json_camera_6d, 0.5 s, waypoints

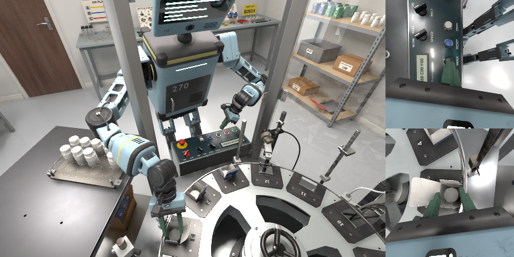R -67 341 650, 14 97 19, -99 15 -3, 44. L 172 -9 1137, -45 72 52, -13 -64 76, 0. Base. Camera 904, -2 -76 -65
{"right": {"position": [-0.067, 0.341, 0.650], "rotation": [0.056, 0.183, -0.981, -0.988, 0.150, -0.029], "gripper": 0.044}, "left": {"position": [0.172, -0.009, 1.137], "rotation": [-0.881, -0.275, -0.384, -0.132, -0.636, 0.760], "gripper": 0.000}, "base": [0.000, 0.000, 0.000]}

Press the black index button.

{"right": {"position": [-0.091, 0.304, 0.619], "rotation": [0.069, 0.152, -0.986, -0.990, 0.130, -0.049], "gripper": 0.044}, "left": {"position": [0.164, 0.001, 1.144], "rotation": [-0.873, -0.289, -0.392, -0.132, -0.634, 0.762], "gripper": 0.000}, "base": [0.000, 0.000, 0.000]}
